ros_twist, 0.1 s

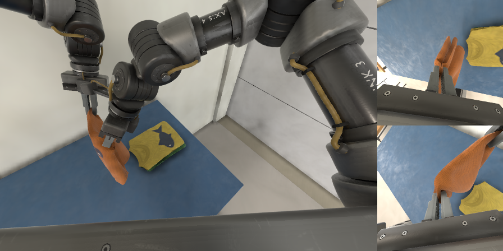R 342 216 1101, -18 58 -79, 98 3 -20, 7. L 467 310 1100, -40 22 -89, 18 -94 -31, 7. Base. Head -3 53. Camera 125 -3 1446, 61 -3 -80, -5 -100 0

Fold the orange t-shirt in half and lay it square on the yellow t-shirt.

right_twist: {linear: {x: -0.001, y: 0.004, z: -0.004}, angular: {x: 0.07, y: -0.06, z: 0.13}}
right_gripper: {position: 0.007}
left_twist: {linear: {x: 0.001, y: 0.000, z: 0.000}, angular: {x: 0.00, y: 0.09, z: -0.03}}
left_gripper: {position: 0.006}
cmd_vel: {linear: {x: 0.000, y: 0.000}, angular: {z: 0.00}}
head: {pan: 0.00, tilt: 0.00}
